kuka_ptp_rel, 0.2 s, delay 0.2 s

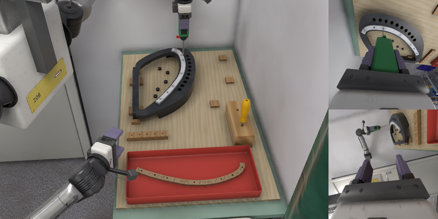R joints 15 44 -34 133 99 -43 43, 344 -69 243, 5 99 -14, -1 -14 -99, 60. L joints 68 98 -70 103 92 -87 28, 352 609 269, 0 0 -100, 38 -93 0, 42. Torso joints 359. Base. Camera 738 -718 1084, -25 68 -69, 95 33 -2

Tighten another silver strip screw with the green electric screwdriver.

R: PTP_REL {A1 -0.01, A2 0.05, A3 0.05, A4 -0.01, A5 0.08, A6 -0.02, A7 -0.05}
L: PTP_REL {A1 -1.15, A2 -0.06, A3 -1.26, A4 0.08, A5 -0.40, A6 2.38, A7 0.11}
L: GRIP(31.8)
